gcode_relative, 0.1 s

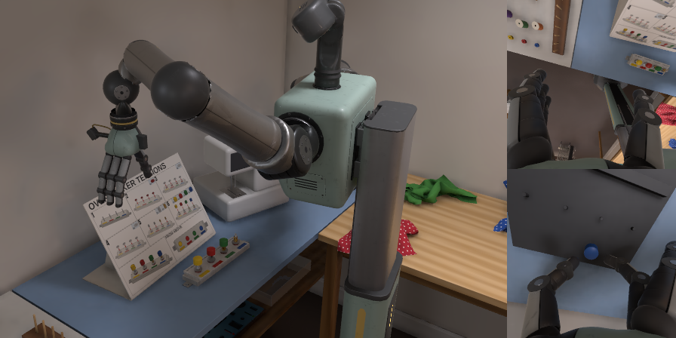R 360 -761 57, 0 1 -100, -16 99 1, 37, tips 0 -28 145, 23 102 129, 0 26 146, -23 100 131. L 411 338 428, 0 0 -100, 0 -100 0, 126, tips 0 76 145, 23 -74 147, 0 -74 147, -23 -74 147. Base. Camera -328 1329 1047, 36 -83 -43, -92 -40 2

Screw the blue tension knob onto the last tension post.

T1 G91 G1 X0.0 Y0.0 Z0.0 A0.0 B0.0 C0.0 S36.8
